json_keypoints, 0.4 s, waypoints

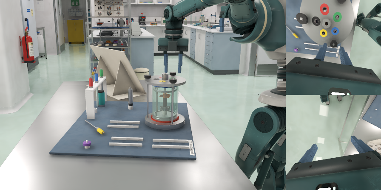R 407 -88 378, 0 0 -100, 0 100 0, 110. L 164 464 257, 0 0 -100, -65 -76 0, 41. Base. Camera -744 1142 474, 83 -49 -27, -51 -86 0
{"right": {"points": [407.0, -88.4, 498.0, 407.0, -153.4, 378.0, 407.1, -23.4, 378.0]}, "left": {"points": [164.4, 463.9, 376.7, 144.6, 440.5, 256.7, 183.8, 486.8, 256.6]}, "base": [0.0, 0.0, 0.000]}

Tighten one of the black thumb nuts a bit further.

{"right": {"points": [407.1, -88.3, 498.0, 407.1, -153.3, 378.0, 407.2, -23.3, 378.0]}, "left": {"points": [178.1, 470.2, 384.3, 169.3, 440.8, 264.4, 186.6, 499.0, 264.2]}, "base": [0.2, -0.1, 0.000]}
